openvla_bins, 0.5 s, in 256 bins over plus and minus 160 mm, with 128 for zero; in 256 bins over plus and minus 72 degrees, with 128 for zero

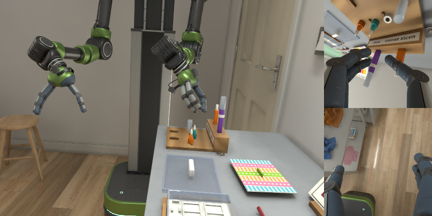R -343 3 848, 9 95 -29, -98 3 -20, 126, tips 0 -75 146, 12 74 147, -12 74 147. L 127 -3 842, 31 87 -39, 65 10 75, 25, tips 0 22 146, 12 -21 146, -12 -21 146. Base. Camera 330, 6 -96 -28

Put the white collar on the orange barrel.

128 128 128 128 128 128 255 128 128 128 128 128 128 128 128 128 121 130 129 113 47 161 51 128 128 128 128 128 128 128 128 128 128 128 128
